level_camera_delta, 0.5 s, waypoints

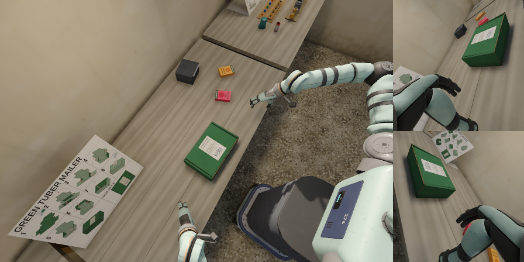R 279 795 475, 0 100 0, -100 0 9, 62, tips 13 2 105, 18 76 105, 3 77 105. L -70 795 -14, 0 100 0, 41 0 -91, 61, tips 13 -2 105, 18 -76 105, 3 -76 105. Base. Camera 937, -4 92 40, 100 4 0

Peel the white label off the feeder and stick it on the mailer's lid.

done
